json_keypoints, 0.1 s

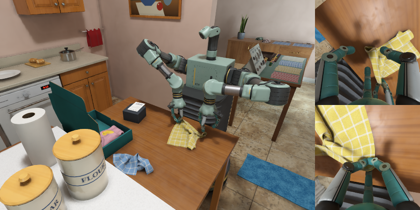R 364 -26 40, 14 20 -97, -49 -84 -24, 0, tips 0 -4 146, 5 3 149, -6 8 149. L 376 160 84, 0 1 -100, 100 7 0, 68, tips 0 42 146, 37 -21 147, -36 -21 147. Base. Camera 1215 463 710, -69 -53 -50, -61 80 -1
{"right": {"points": [346.9, -49.5, 156.4, 369.1, -17.3, 42.5, 359.2, -34.1, 37.7], "thumb": [0.0, -3.8, 146.4], "index": [5.2, 3.0, 148.8], "middle": [-6.2, 8.3, 149.0]}, "left": {"points": [376.0, 159.0, 203.9, 420.1, 162.7, 84.0, 332.4, 156.7, 83.8], "thumb": [0.0, 42.1, 146.2], "index": [36.6, -21.1, 146.5], "middle": [-36.1, -20.6, 146.6]}, "base": [0.0, 0.0, 0.000]}

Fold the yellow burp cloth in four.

{"right": {"points": [346.9, -49.6, 156.5, 381.7, 4.0, 48.9, 346.6, -55.8, 31.4], "thumb": [0.0, 26.3, 122.9], "index": [-34.3, -20.0, 108.0], "middle": [30.8, -17.6, 110.0]}, "left": {"points": [375.2, 142.9, 186.6, 419.5, 143.8, 66.7, 331.3, 143.2, 66.5], "thumb": [0.0, 42.3, 146.2], "index": [36.8, -21.3, 146.5], "middle": [-36.8, -20.5, 146.5]}, "base": [0.1, 0.0, 0.000]}
